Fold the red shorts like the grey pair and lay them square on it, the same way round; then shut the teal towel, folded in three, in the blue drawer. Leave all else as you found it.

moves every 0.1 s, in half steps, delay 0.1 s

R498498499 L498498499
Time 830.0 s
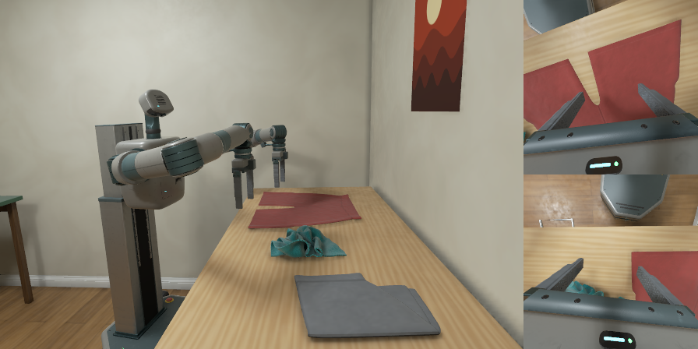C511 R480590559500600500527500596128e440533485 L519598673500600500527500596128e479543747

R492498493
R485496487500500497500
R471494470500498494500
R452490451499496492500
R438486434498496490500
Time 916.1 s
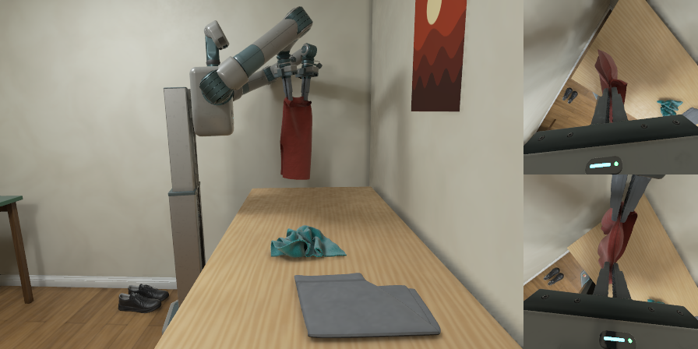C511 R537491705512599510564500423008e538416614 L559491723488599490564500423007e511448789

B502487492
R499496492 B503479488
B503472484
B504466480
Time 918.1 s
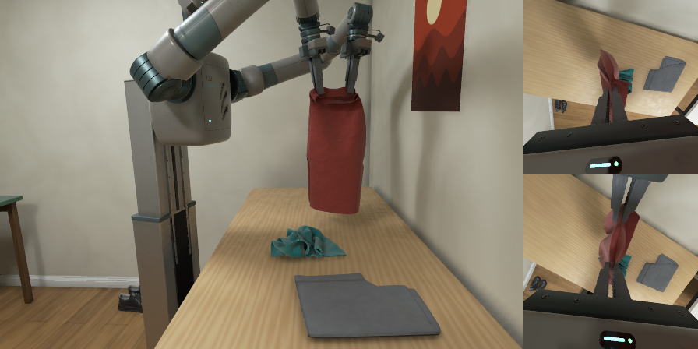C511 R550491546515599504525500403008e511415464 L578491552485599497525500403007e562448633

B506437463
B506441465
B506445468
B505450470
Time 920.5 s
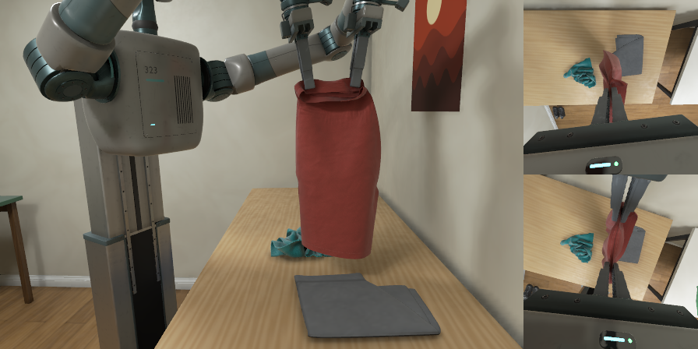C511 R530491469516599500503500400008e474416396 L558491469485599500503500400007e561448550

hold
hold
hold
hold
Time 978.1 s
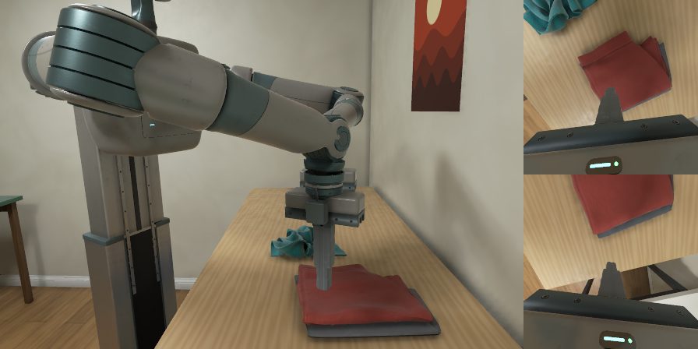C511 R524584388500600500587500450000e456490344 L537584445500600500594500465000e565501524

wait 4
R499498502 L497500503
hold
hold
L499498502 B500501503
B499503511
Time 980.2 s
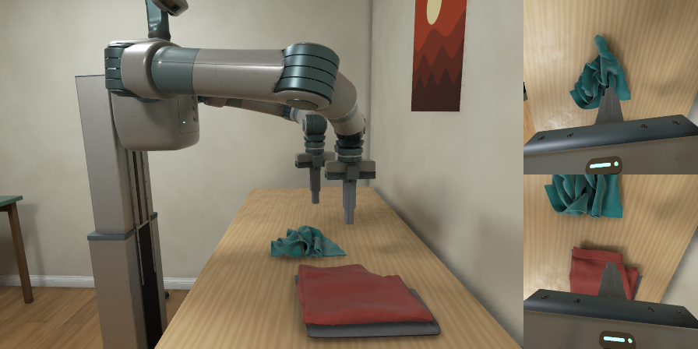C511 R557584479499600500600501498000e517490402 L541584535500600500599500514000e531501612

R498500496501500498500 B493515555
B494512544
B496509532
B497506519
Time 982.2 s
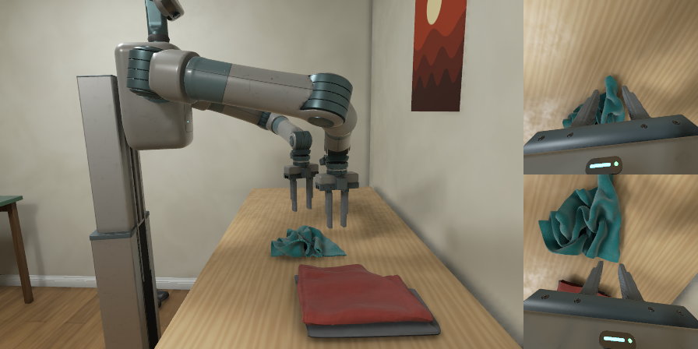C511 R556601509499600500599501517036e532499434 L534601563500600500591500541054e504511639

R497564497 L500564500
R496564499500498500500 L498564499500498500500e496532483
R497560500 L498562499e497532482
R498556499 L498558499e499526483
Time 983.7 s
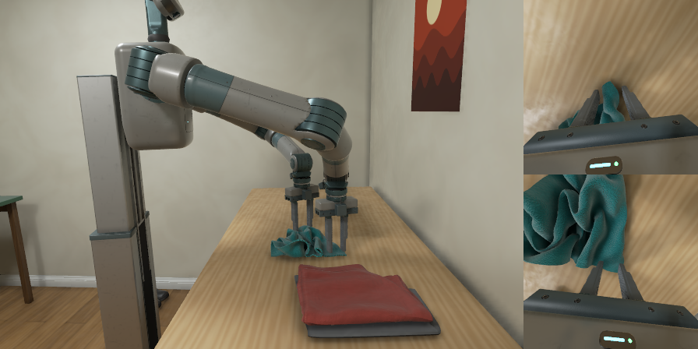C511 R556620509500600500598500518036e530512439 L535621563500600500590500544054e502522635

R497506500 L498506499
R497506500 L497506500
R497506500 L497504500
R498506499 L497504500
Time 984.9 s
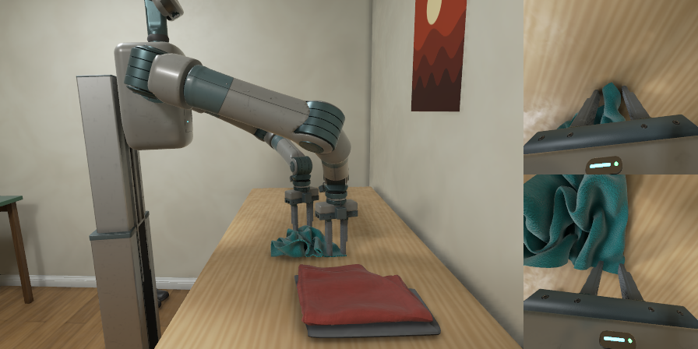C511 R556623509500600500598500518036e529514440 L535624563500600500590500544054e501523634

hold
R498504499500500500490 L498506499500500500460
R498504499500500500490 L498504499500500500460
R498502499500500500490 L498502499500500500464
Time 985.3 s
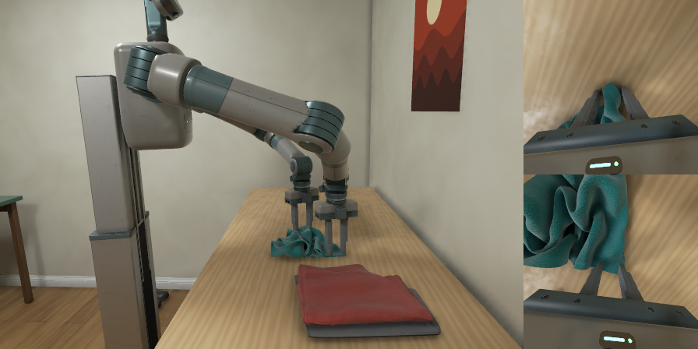C511 R556623509500600500598500518028e529514440 L535624563500600500590500544036e502523634

R498502499500500500490
R497504497500500500491
R497502497500500500492
R497502497500500500495
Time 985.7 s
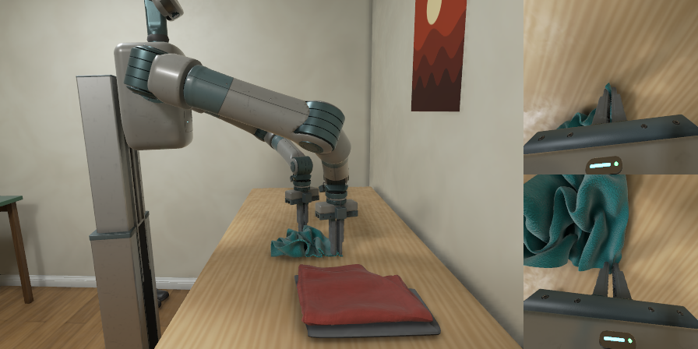C511 R556623509500600500598500518009e529514440 L535624563500600500590500544005e502523634

hold
R498504499
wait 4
R498502499
hold
hold
hold
R498504499
hold
hold
R498502499
hold
hold
hold
R498498499 L497498500
R498494499 L497492500
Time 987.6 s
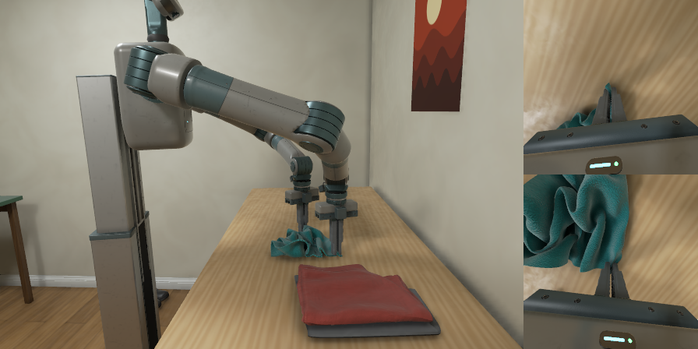C511 R556623509500600500598500518005e529514440 L535624563500600500590500544005e502523634

R498482499500502500500 L499482502
R497470497 L500468500500502500500
R496454499 L499454502
R494442500500502500500 L497442500500504500500
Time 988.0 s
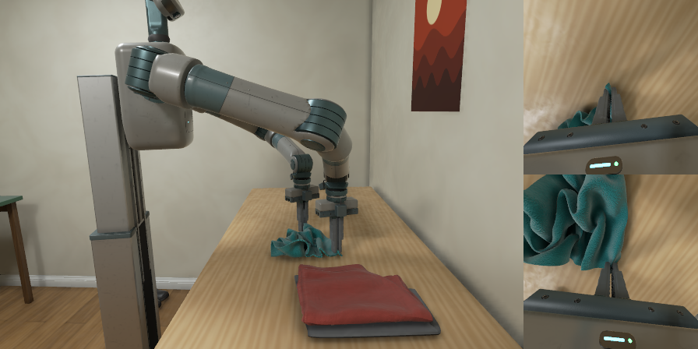C511 R556620509500600500598500518005e529513439 L535621563500600500590500544005e502522635

R493428502500504500500 L497430503500506500500
R493418499 L497420503500506500500
R490410499500504500500 L498412506500506500500
R489404498499504502500 L498404506500508500500e511444518
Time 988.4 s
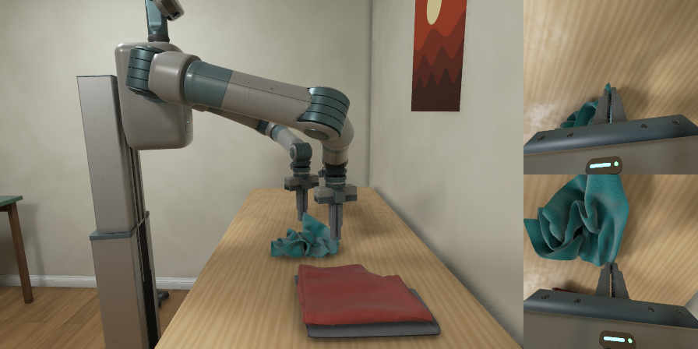C511 R555608509501600500599499516005e531506436 L535609563500600500591500541005e502517638

R484400500499506502500 L498402506500510500500e511440518
R482400500499508502500 L496400505500514500500
R479400500500508500500 L496400507502514501500
R476402500500508500500e505440485 L495400509502516501500
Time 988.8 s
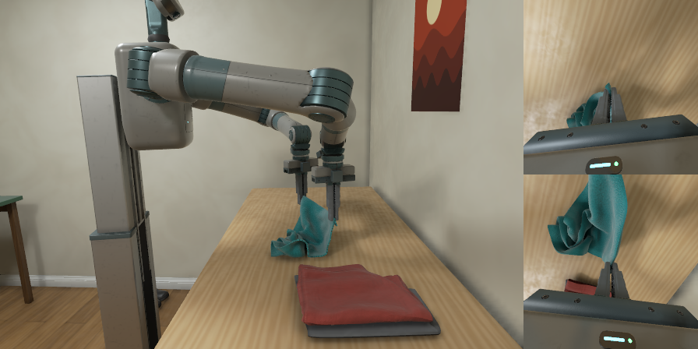C511 R553591509500600500599500512005e532497432 L535592565501600500593499535005e504507641

R473402501500508500500 L495400509502514501500
R470402498499508502500 L495402509500516500500
R469402500500508503500 L497400510500516500500
R467402501499508502500 L495400512500516500500
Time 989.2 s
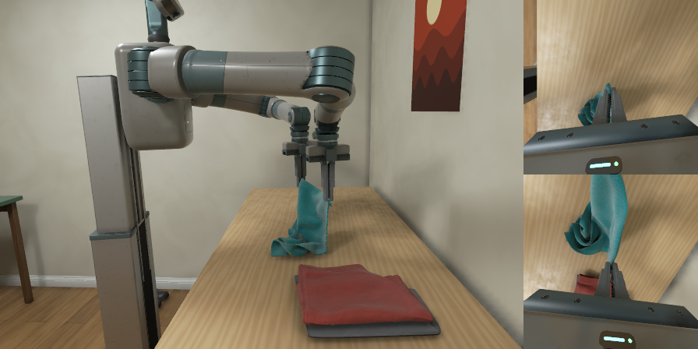C511 R549574509501600500600499508005e532487429 L534576566501600500596499527005e504497644

R466402503500508500500 L494400510500516500500e498438514
R466402503500508500500 L494400510500514500500
R469400502500508500500 L495400512502516501500
R469402502500508503500 L494400510502514501500
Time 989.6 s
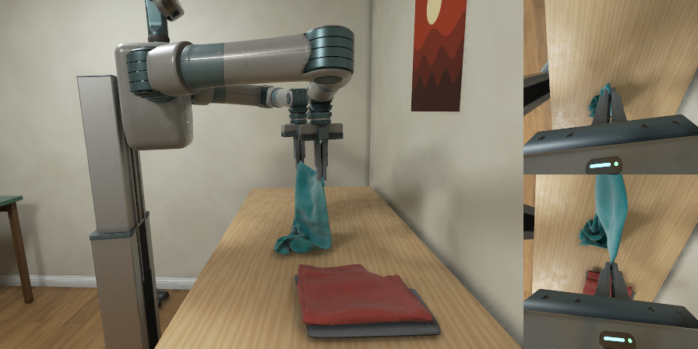C511 R544558510501600500600499503005e532477427 L534559568501600500598499519005e504486647

R470402504499508502500 L495400509502514501500
R472402505499508502500e496438505 L493402508500514500500
R472402505500508500500e493434505 L493402508499514502500
R471402507 L492400509499514502500
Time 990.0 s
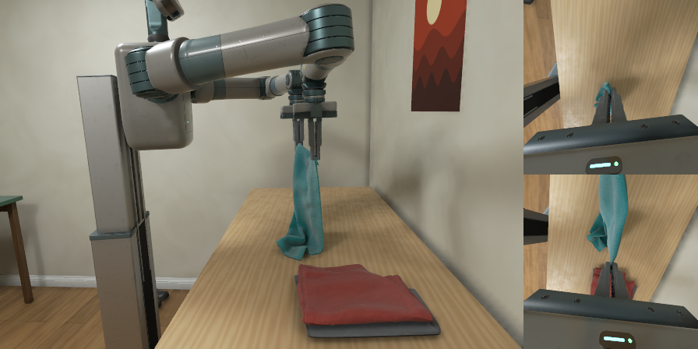C511 R539541511500600500600500499005e531467426 L533542570501600500599499511005e503477649

R471402507500506500500 L492400509500514500500
R472402505500506500500 L492400509500512500500e493442499
R472402505499508502500 L493400508500512500500
R472402505499508502500 L493400508502512501500
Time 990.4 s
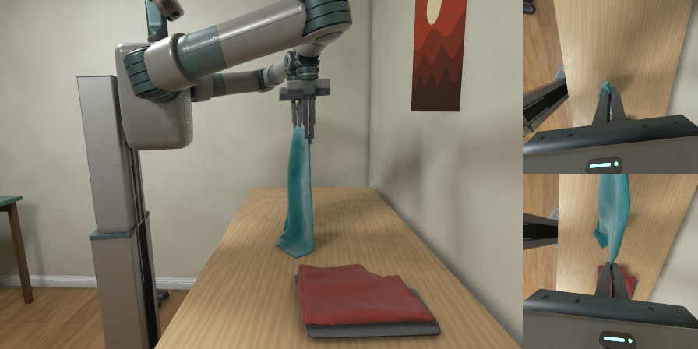C511 R535525512501600500600499495005e530456427 L532525572500600500600500503005e501468650

R471400507500508500500 L492400506500514500500
R472402508500506500500 L491402508500514500500
R474406506500506500500 L491404508500514500500
R474412506500506500500 L492410506500512500500e487438494
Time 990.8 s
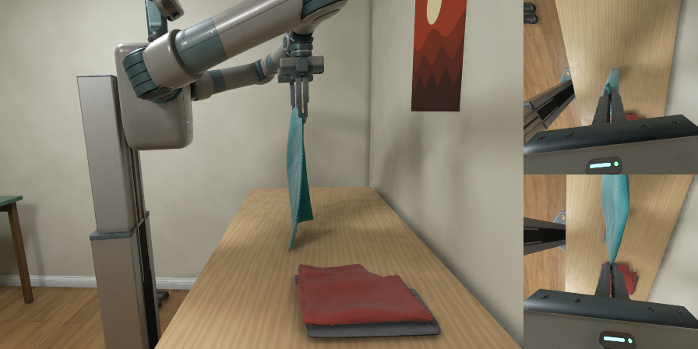C511 R530508513500600500600500491005e527446428 L531508573500600499600500496005e499458650

R476420503500506500500 L492420506502510501500e484432494
R479430503 L493430505500508500500e483440496
R483444501500504500500 L493442502500508500500
R486456501 L496454502
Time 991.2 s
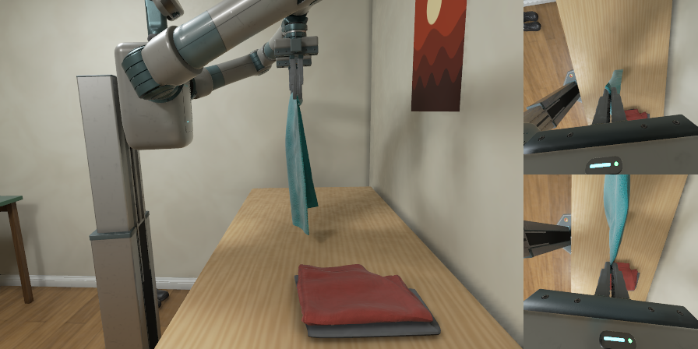C511 R527495514501600500599499488005e525437430 L531495574500600500600500490005e496448650

R489468501500504500500 L496468502501506498500
R493478499 L497478500
hold
hold
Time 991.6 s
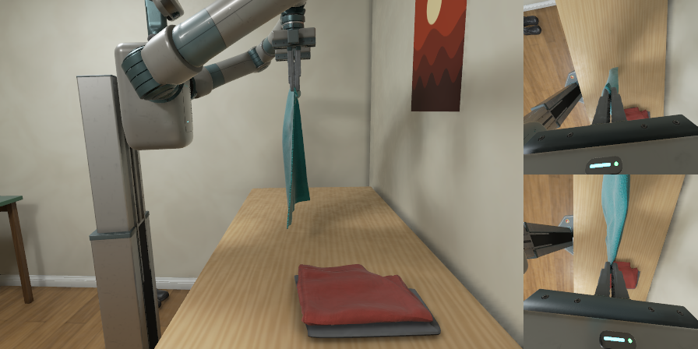C511 R525490514500600500599500487005e523434430 L530490575501600500599499488005e495444649

R497498500
L497498500
hold
hold
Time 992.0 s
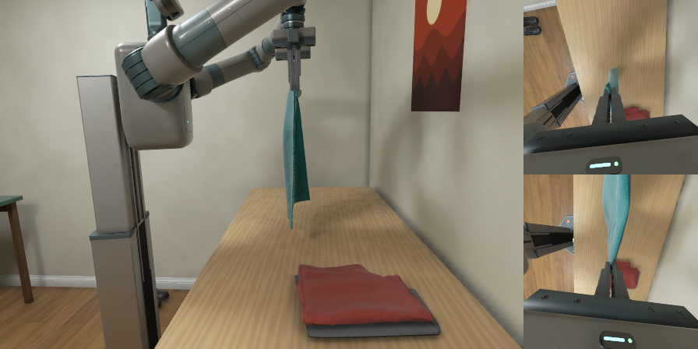C511 R525489514500600500599500487005e523434431 L530489575501600500599499488005e495444649

hold
hold
R497498497
hold
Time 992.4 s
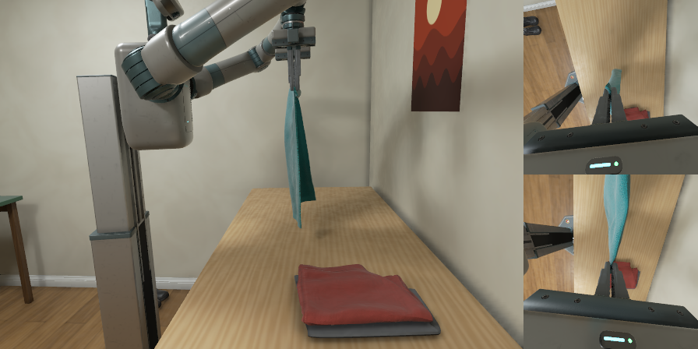C511 R525489515500600500599500487005e523434431 L530489575501600500599499488005e495444649

hold
hold
hold
hold
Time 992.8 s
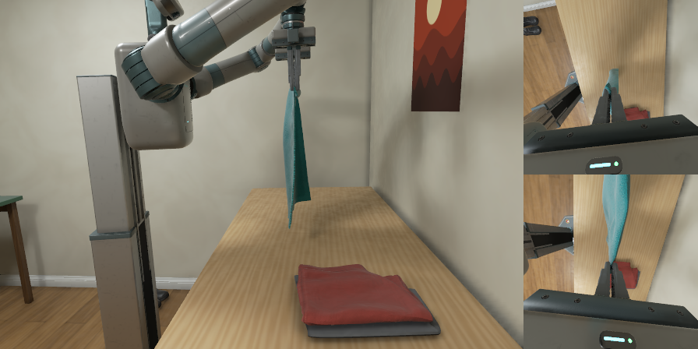C511 R525489514500600500599500487005e523434431 L530489575501600500599499488005e495444649

hold
hold
hold
hold
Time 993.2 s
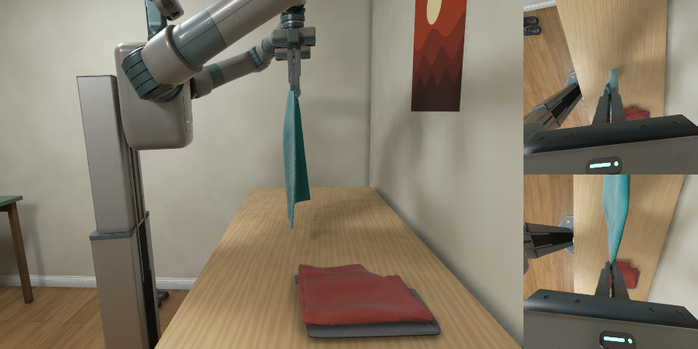C511 R525489514500600500599500487005e523434431 L530489575501600500599499488005e495444649

hold
hold
hold
hold
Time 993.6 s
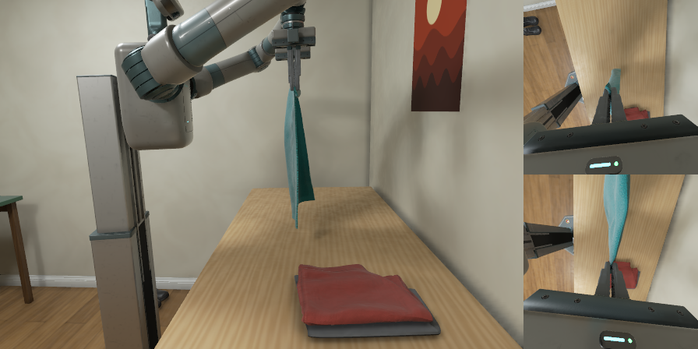C511 R525489514500600500599500487005e523434431 L530489575501600500599499488005e495444649

hold
hold
hold
hold
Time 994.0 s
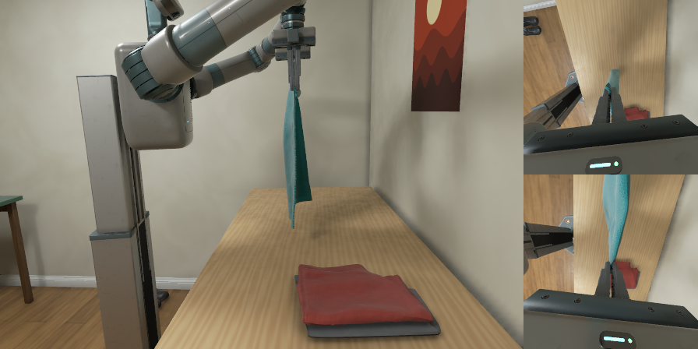C511 R525489514500600500599500487005e523434431 L530489575501600500599499488005e495444649

hold
hold
hold
hold
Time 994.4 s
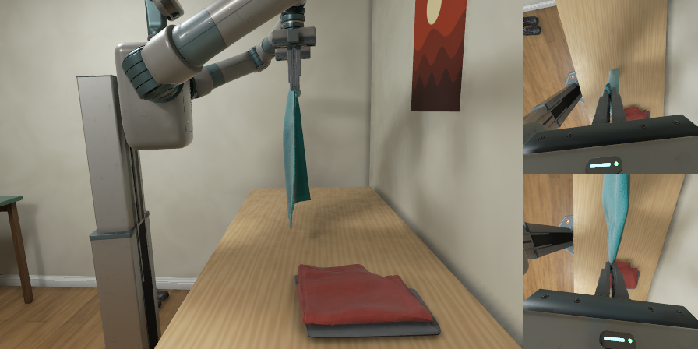C511 R525489514500600500599500487005e523434431 L530489575501600500599499488005e495444649

hold
hold
hold
hold
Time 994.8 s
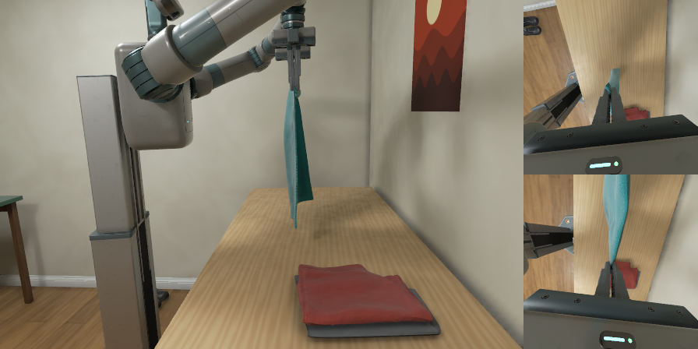C511 R525489514500600500599500487005e523434431 L530489575501600500599499488005e495444649

hold
hold
hold
hold
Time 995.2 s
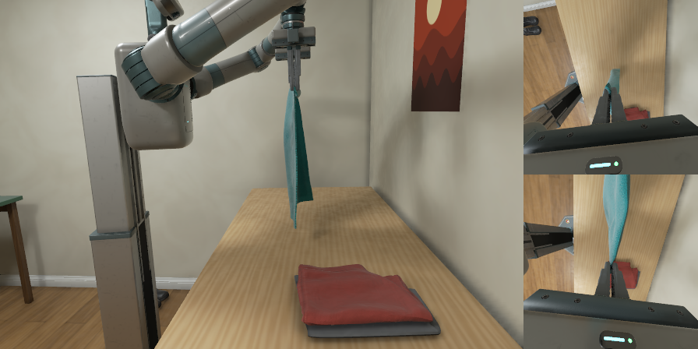C511 R525489514500600500599500487005e523434431 L530489575501600500599499488005e495444649

hold
hold
hold
hold
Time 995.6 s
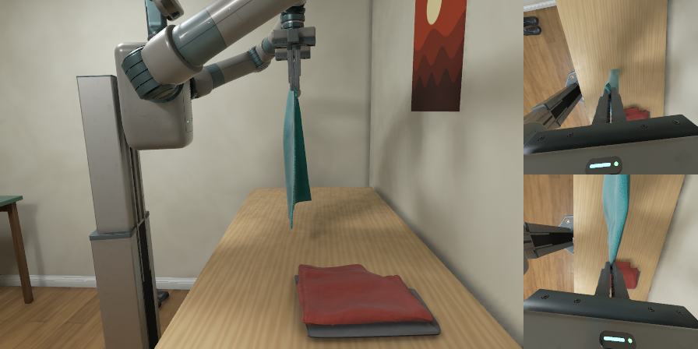C511 R525489514500600500599500487005e523434431 L530489575501600500599499488005e495444649

hold
hold
hold
hold
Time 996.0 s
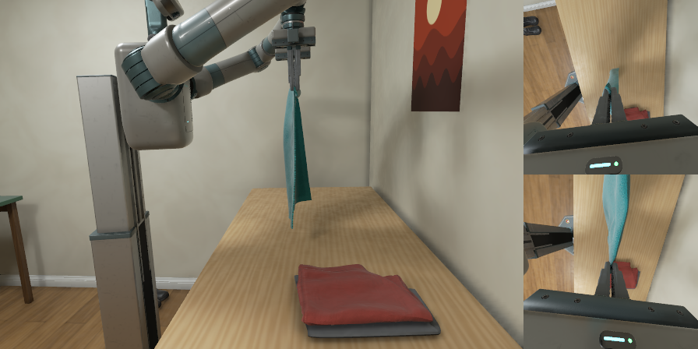C511 R525489514500600500599500487005e523434431 L530489575501600500599499488005e495444649

hold
hold
hold
hold
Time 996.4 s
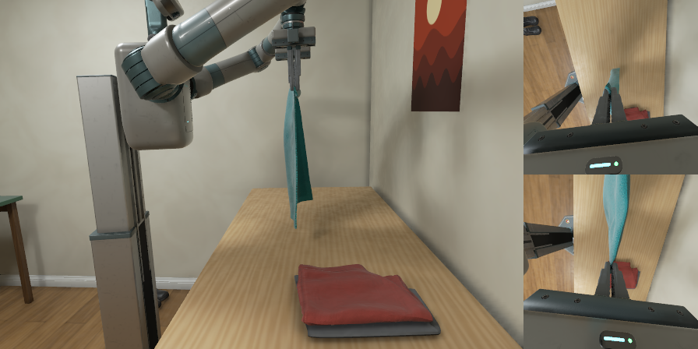C511 R525489514500600500599500487005e523434431 L530489575501600500599499488005e495444649

L497498500e498494499
L499496504e493488502
L501496508e489484504
L502496510500502500500e489486504
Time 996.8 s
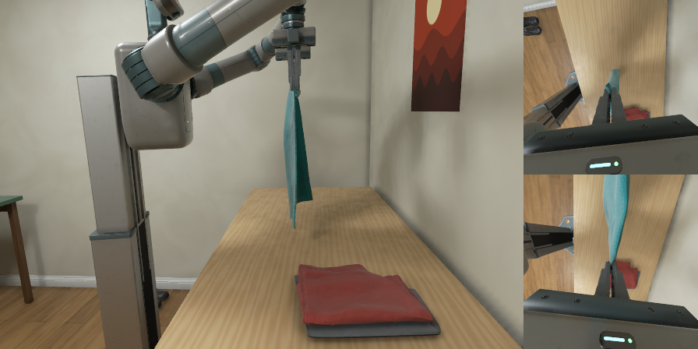C511 R525489514500600500599500487005e523433431 L531489575500600500599500488005e495443649

L501498511
L501498511
L502498510
L504498511
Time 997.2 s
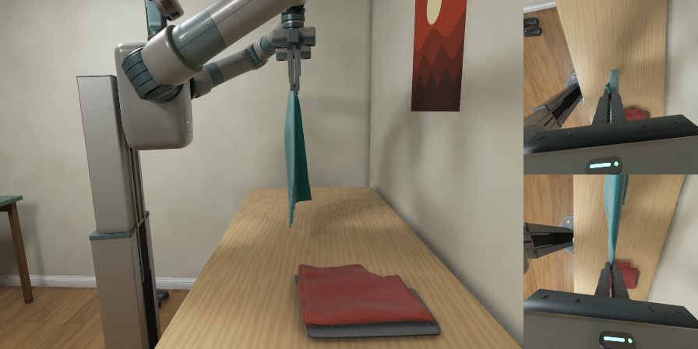C511 R525489515500600500599500487005e523434431 L531489578500600500599500487005e493441651

L502498513
L502498513
R497498497 L495498496
hold
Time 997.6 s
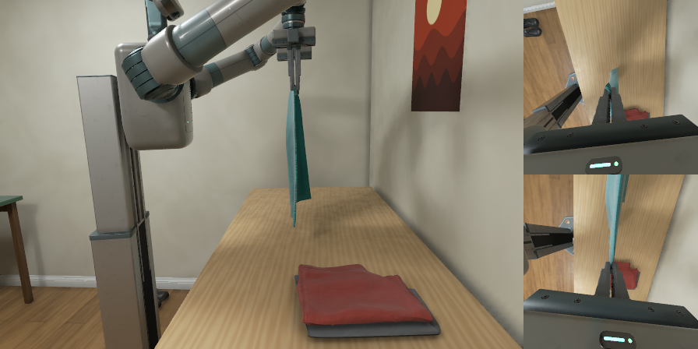C511 R525489515501600501599500487005e523434431 L532489579500600500599500487005e492442652

hold
hold
hold
hold
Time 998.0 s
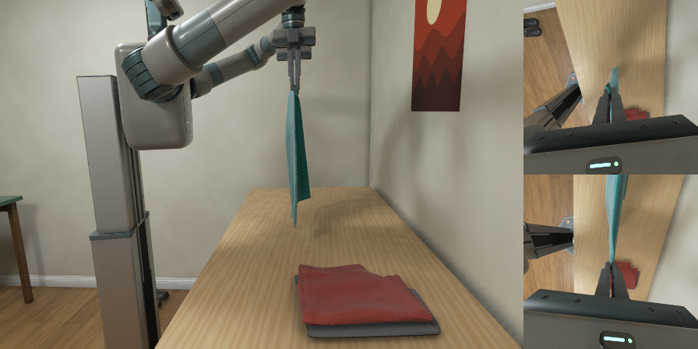C511 R525489515500600500599500487005e523434431 L532489578500600500599500487005e492442651

hold
hold
hold
hold
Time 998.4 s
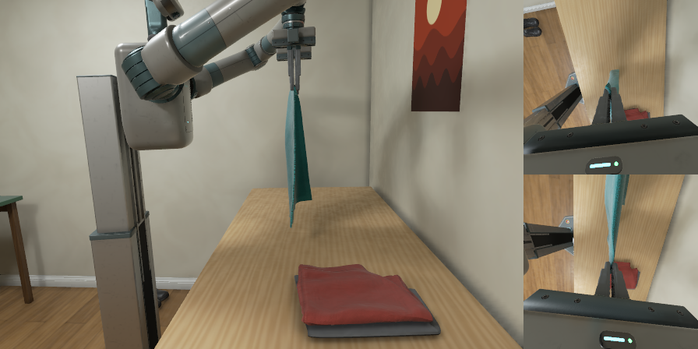C511 R525489515500600500599500487005e523434431 L532489578500600500599500487005e492442651

hold
hold
hold
hold
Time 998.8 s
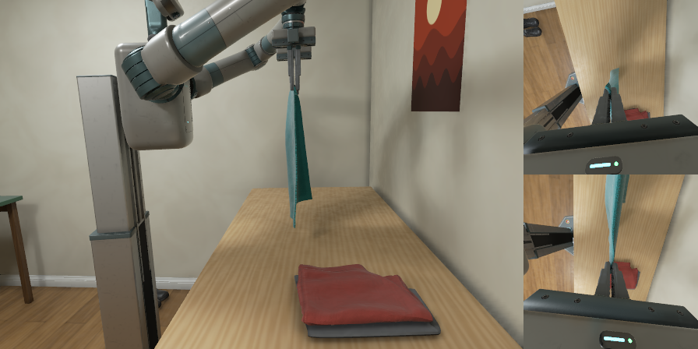C511 R525489515500600500599500487005e523434431 L532489578500600500599500487005e492442651

hold
hold
hold
hold
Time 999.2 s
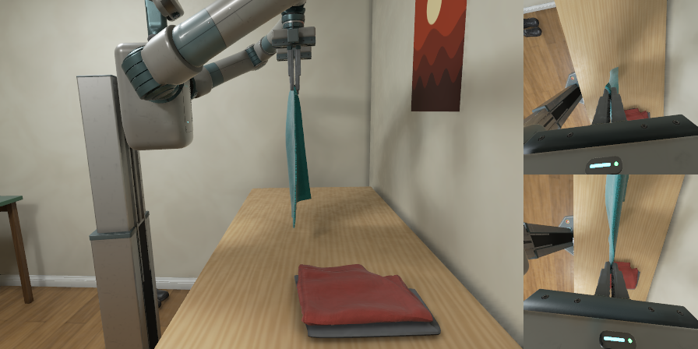C511 R525489515500600500599500487005e523434431 L532489578500600500599500487005e492442651

hold
hold
hold
hold
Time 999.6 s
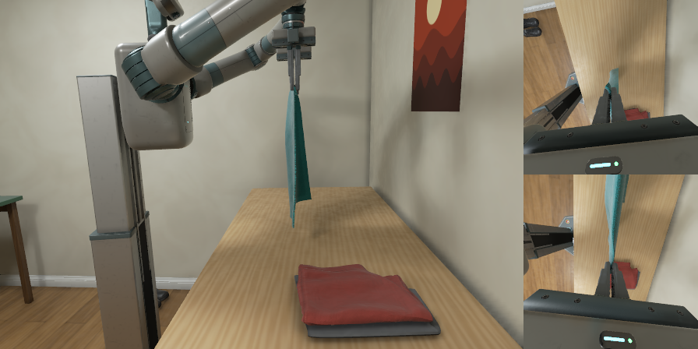C511 R525489515500600500599500487005e523434431 L532489578500600500599500487005e492442651

hold
hold
hold
hold
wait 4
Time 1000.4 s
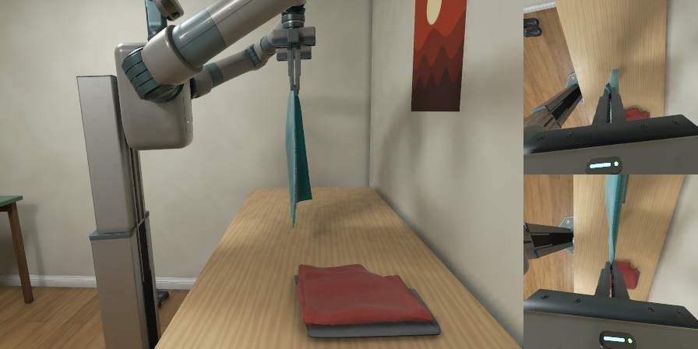C511 R525489515500600500599500487005e523434431 L532489578500600500599500487005e492442651

hold
hold
hold
hold
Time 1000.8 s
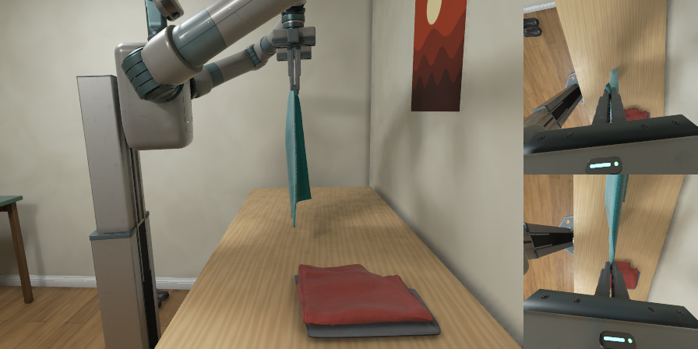C511 R525489515500600500599500487005e523434431 L532489578500600500599500487005e492442651

hold
hold
hold
hold
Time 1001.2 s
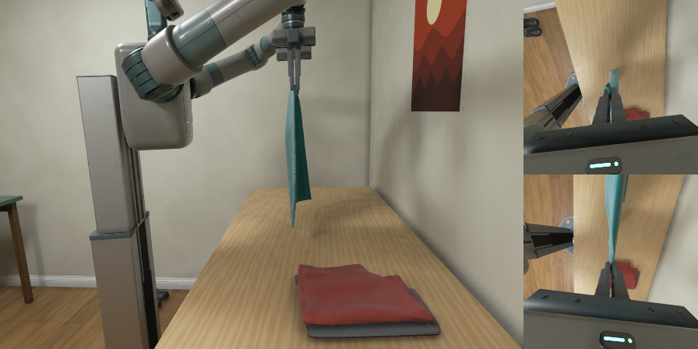C511 R525489515500600500599500487005e523434431 L532489578500600500599500487005e492442651

hold
hold
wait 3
R501498498 L501496498
R508498497 L507496498
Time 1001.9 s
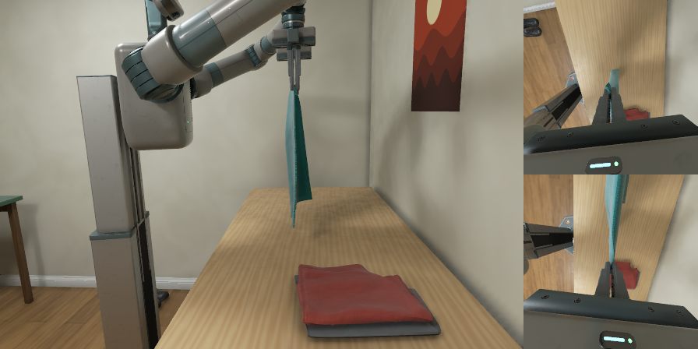C511 R525489515500600500599500487005e523434431 L532489578500600500599500487005e492442651

R518500494 L518498497
R528500492 L529498493
R540500490 L545500491
R553500487 L554500489
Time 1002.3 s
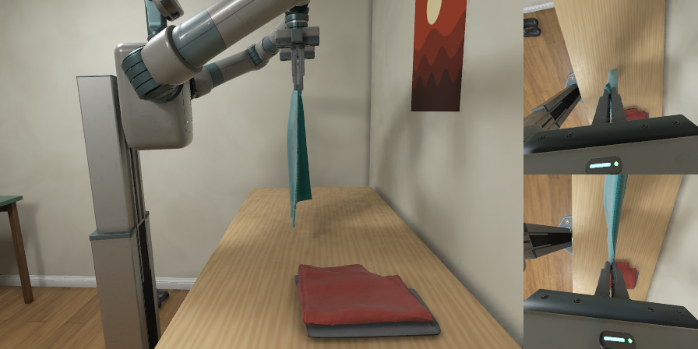C511 R529489514500600500599500487005e523434431 L535489578500600500599500487005e494442650

R567502486500500500500 L569502488
R577504487 L578502485500500500500
R584504485 L587502485e541504449
R588506486 L591504483e543504444
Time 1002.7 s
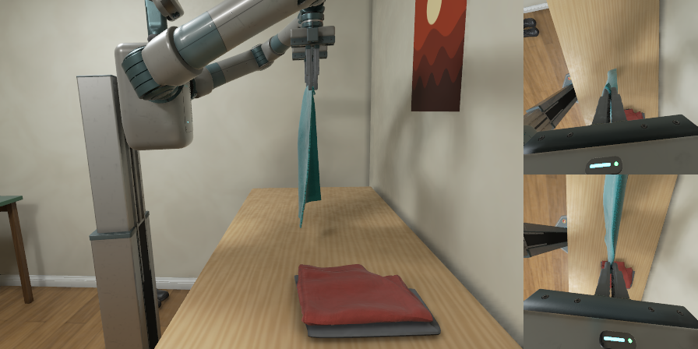C511 R541490513500600500599500487005e525438430 L548490576499600500599501487005e499443644

R590506485 L592506484e544506440
R588508486 L591506483e543508437
R588514486 L591512486e542510436
R587520488 L588518486
